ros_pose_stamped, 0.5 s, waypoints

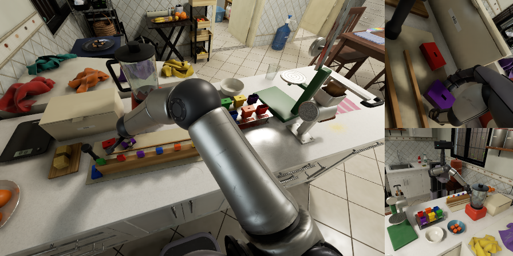R 556 139 24, 0 0 -100, 89 46 0, 42, tips 13 12 105, 20 67 105, 5 67 105, -9 34 55. Base. Head -16 50. Camera 125 -21 563, 61 -18 -77, -28 -96 0
pose: {position: {x: 0.5558, y: 0.1388, z: 0.0237}, orientation: {x: 0.520, y: 0.854, z: -0.001, w: 0.001}}
gripper: {position: 0.0423}
thumb: {thumb_x: 0.0128, thumb_y: 0.0118, thumb_z: 0.1046}
index: {index_x: 0.0199, index_y: 0.0665, index_z: 0.1054}
middle: {middle_x: 0.0050, middle_y: 0.0669, middle_z: 0.1054}
ring: {ring_x: -0.0086, ring_y: 0.0337, ring_z: 0.0553}
base: {forward: 0.0000, left: 0.0000, turn_left: 0.000}
head: {pan: -0.283, tilt: 0.880}

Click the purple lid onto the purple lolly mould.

pose: {position: {x: 0.5557, y: 0.1385, z: 0.0233}, orientation: {x: 0.520, y: 0.854, z: -0.001, w: 0.001}}
gripper: {position: 0.0310}
thumb: {thumb_x: 0.0129, thumb_y: 0.0182, thumb_z: 0.1046}
index: {index_x: 0.0199, index_y: 0.0600, index_z: 0.1054}
middle: {middle_x: 0.0050, middle_y: 0.0602, middle_z: 0.1054}
ring: {ring_x: -0.0086, ring_y: 0.0337, ring_z: 0.0554}
base: {forward: -0.0002, left: -0.0001, turn_left: 0.000}
